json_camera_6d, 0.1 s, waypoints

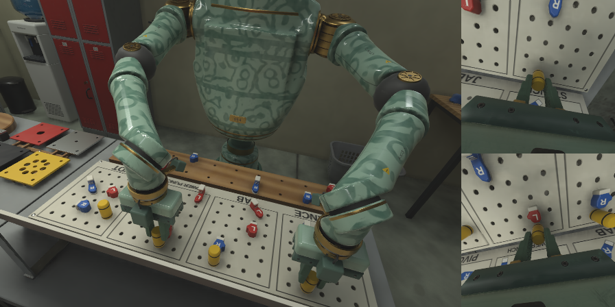R -161 173 494, -7 82 57, 96 20 -17, 24. L 159 245 439, -8 82 57, 96 22 -17, 24. Base. Camera 1326, 8 -81 -58
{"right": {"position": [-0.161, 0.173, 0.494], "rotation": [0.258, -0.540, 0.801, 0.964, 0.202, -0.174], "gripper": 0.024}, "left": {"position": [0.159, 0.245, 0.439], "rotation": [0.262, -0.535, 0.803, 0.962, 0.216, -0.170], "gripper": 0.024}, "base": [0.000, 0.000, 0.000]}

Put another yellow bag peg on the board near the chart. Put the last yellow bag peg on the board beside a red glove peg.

{"right": {"position": [-0.161, 0.180, 0.498], "rotation": [0.250, -0.550, 0.797, 0.966, 0.203, -0.163], "gripper": 0.000}, "left": {"position": [0.159, 0.251, 0.444], "rotation": [0.267, -0.539, 0.799, 0.960, 0.221, -0.172], "gripper": 0.000}, "base": [-0.001, 0.000, 0.000]}
